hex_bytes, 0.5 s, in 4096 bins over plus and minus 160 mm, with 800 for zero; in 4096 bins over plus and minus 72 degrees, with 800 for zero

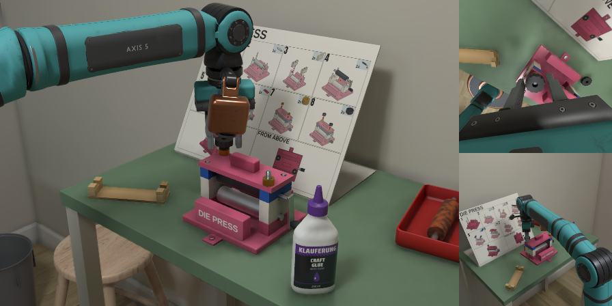R -12 436 1031, -1 100 0, 99 1 14, 44. Camera 578, 0 41 91, 100 1 0

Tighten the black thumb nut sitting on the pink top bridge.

7FD8098078037FB156987
